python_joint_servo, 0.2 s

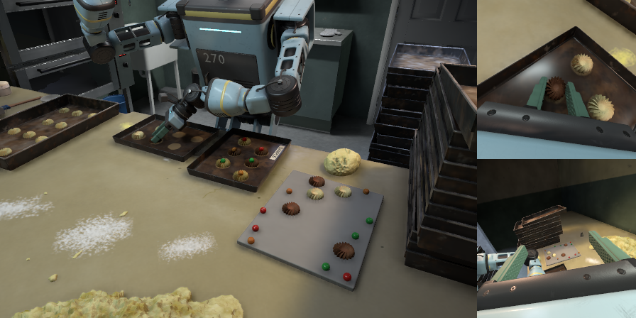R joints 93 35 -27 109 -80 59 -7, 470 -76 513, 27 96 -7, 96 -27 6, 110. L joints 88 18 -97 109 27 -50 -125, 446 -105 22, 44 -60 -67, -81 -59 -2, 34. Torso joints 462. Base. Camera 1246 623 546, -77 -39 -51, -44 90 -1
right.servo_j([1.622, 0.605, -0.473, 1.910, -1.397, 1.024, -0.122])
right.gripper.move(0.110)
left.servo_j([1.527, 0.308, -1.699, 1.894, 0.475, -0.881, -2.182])
left.gripper.move(0.034)
torso.move(0.462)
base.move(0.000, 0.000, 0.000)

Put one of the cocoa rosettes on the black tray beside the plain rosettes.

left.servo_j([1.526, 0.308, -1.700, 1.892, 0.473, -0.880, -2.182])
left.gripper.move(0.052)
